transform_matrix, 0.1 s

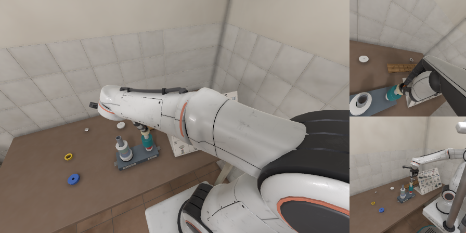R 473 84 229, 1 1 -100, 76 -65 0, 0, tips 21 53 176, 23 79 178, 9 63 95, -14 59 84, -31 58 76. Base. Camera 15 125 737, 64 -28 -71, -40 -92 0
matrix: 0.654 0.756 0.010 0.473 0.756 -0.654 0.009 0.084 0.013 0.002 -1.000 0.229; gripper: 0.000; thumb: 0.021 0.053 0.176; index: 0.023 0.079 0.178; middle: 0.009 0.063 0.095; ring: -0.014 0.059 0.084; little: -0.031 0.058 0.076
base: 0.000 0.000 0.000

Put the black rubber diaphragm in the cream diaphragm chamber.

matrix: 0.653 0.757 0.011 0.473 0.757 -0.654 0.009 0.084 0.014 0.003 -1.000 0.224; thumb: 0.022 0.059 0.175; index: 0.024 0.075 0.177; middle: 0.009 0.063 0.094; ring: -0.014 0.060 0.083; little: -0.030 0.058 0.076
